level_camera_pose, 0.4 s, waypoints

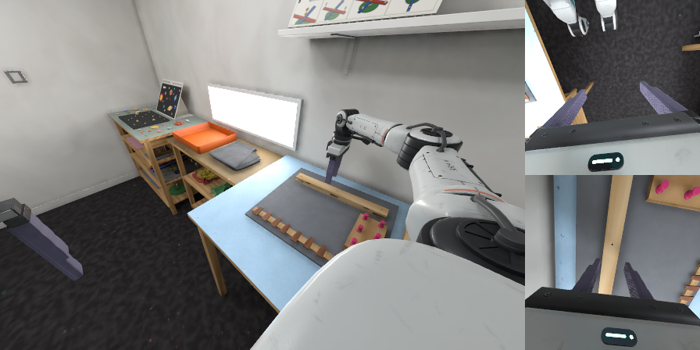R 304 451 629, 0 100 0, -64 0 -77, 56. L -331 264 84, 0 100 0, -71 0 -71, 128. Base. Head -45 35. Camera 1352, 0 57 82, 100 0 0
R576613407500600500436500423056 L417566271500600500429500429128 B500500500 E500500

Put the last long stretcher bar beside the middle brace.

R577630408501600501435501424056
